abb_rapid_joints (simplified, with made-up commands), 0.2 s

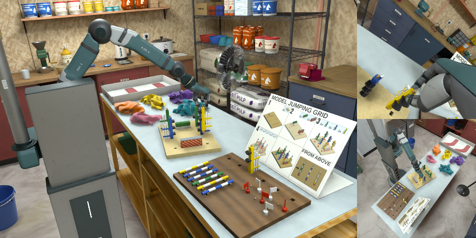R joints 103 31 98 13 2, -67 -613 202, 1 -3 -100, -25 -97 2, 3, tips 16 34 124, 16 58 125, 6 45 63. Torso joints 703. Base. Camera -1227 46 684, 85 -38 -37, -44 -90 -7
MoveAbsJ [103.2,30.8,97.5,13.4,1.8], v10, fine, tool0;
g_MoveTo 2.9;
Set_thumb [16.2,33.7,123.6];
Set_index [16.5,58.4,125.2];
Set_middle [6.4,44.9,63.0];
Set_torso [703.0];
Set_base [0.0,0.0,0.0];

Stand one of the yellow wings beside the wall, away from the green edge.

MoveAbsJ [105.8,34.1,97.5,10.0,1.2], v300, fine, tool0;
g_MoveTo 0.0;
Set_thumb [18.3,48.8,118.6];
Set_index [18.7,43.1,119.5];
Set_middle [6.3,45.0,63.1];
Set_base [-0.1,0.0,0.0];
